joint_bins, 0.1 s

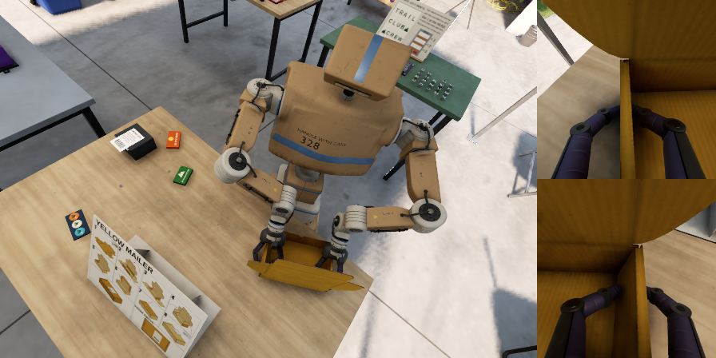R joints 87 8 -113 97 -65 -52 -93, 495 -113 29, 70 0 -72, 1 -100 1, 18, tips 0 -14 141, 0 20 143. L joints 84 11 -112 99 -62 -55 -95, 492 121 21, 70 -1 -71, 1 -100 2, 4, tips 0 10 143, 0 -11 144. Torso joints 473. Base. Camera 721 -193 952, -54 2 -84, -20 97 15

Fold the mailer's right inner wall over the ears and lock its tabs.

129 130 128 127 131 134 123 7 128 128 128 128 128 128 128 128 128 128 128 128 128 0 128 128 128 128 128 128 128 128 128 128
